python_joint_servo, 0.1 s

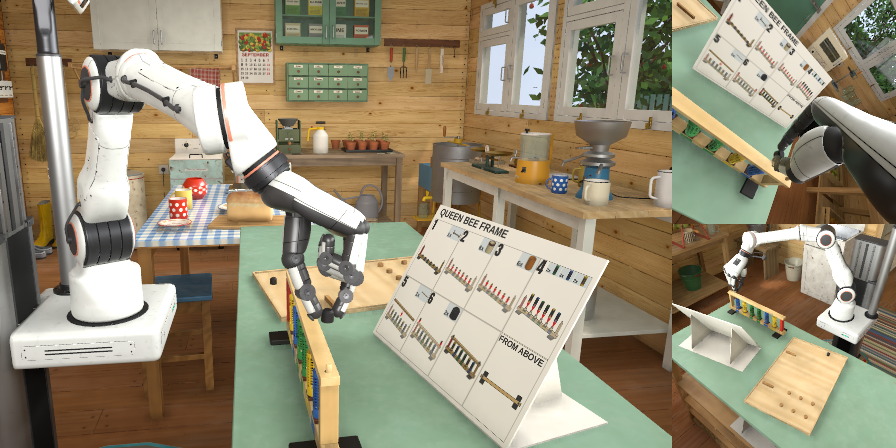R joints 59 20 81 16 67 -98, 489 -510 198, 1 -17 -99, 100 6 0, 3, tips 22 48 176, 23 82 178, 9 64 90, -14 60 80, -31 60 72. Torso joints 397. Base. Camera 386 -1229 486, 15 96 -23, 99 -15 1
arm.servo_j([1.036, 0.357, 1.416, 0.284, 1.165, -1.710])
arm.gripper.move(0.003)
arm.move_thumb(0.022, 0.048, 0.176)
arm.move_index(0.023, 0.082, 0.178)
arm.move_middle(0.009, 0.064, 0.090)
arm.move_ring(-0.014, 0.060, 0.080)
arm.move_little(-0.031, 0.060, 0.072)
torso.move(0.397)
base.move(0.000, 0.000, 0.000)

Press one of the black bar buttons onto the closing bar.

arm.servo_j([1.081, 0.465, 1.272, 0.266, 1.220, -1.748])
arm.gripper.move(0.000)
arm.move_thumb(0.023, 0.054, 0.175)
arm.move_index(0.023, 0.076, 0.176)
arm.move_ring(-0.015, 0.060, 0.080)
arm.move_little(-0.030, 0.059, 0.073)
